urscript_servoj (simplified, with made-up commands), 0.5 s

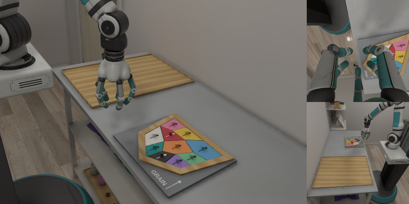R joints 52 6 130 0 44 11, 297 -305 164, 0 0 -100, 44 -90 0, 53, tips 0 -34 146, 33 -11 147, 20 28 147, -20 28 147, -33 -11 146. Torso joints 668. Base. Camera -70 -1023 641, 51 70 -51, 83 -56 6
servoj([0.9126, 0.1132, 2.2659, 0.0055, 0.7605, 0.1940])
rq_move(170)
set_thumb([0.000, -0.034, 0.146])
set_index([0.033, -0.011, 0.147])
set_middle([0.020, 0.028, 0.147])
set_ring([-0.020, 0.028, 0.147])
set_little([-0.033, -0.011, 0.146])
set_torso([0.668])
set_base([0.000, 0.000, 0.0000])

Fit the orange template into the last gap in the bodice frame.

halt
